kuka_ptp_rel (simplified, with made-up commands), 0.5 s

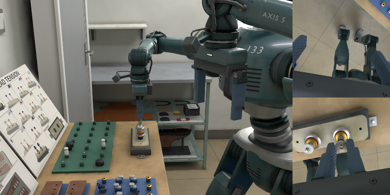R joints 84 82 -88 137 -93 88 -102, 301 -299 104, 0 0 -100, -40 -92 -1, 19. L joints 120 54 -90 116 117 -104 66, 359 211 300, 0 0 -100, 0 -100 0, 110. Torso joints 413. Base. Camera 772 729 518, -42 -86 -30, -90 44 -1

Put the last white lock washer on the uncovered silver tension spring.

R: PTP_REL {A1 -1.33, A2 -0.26, A3 -0.83, A4 -0.32, A5 -1.69, A6 -1.33, A7 0.02}
R: GRIP(13.1)
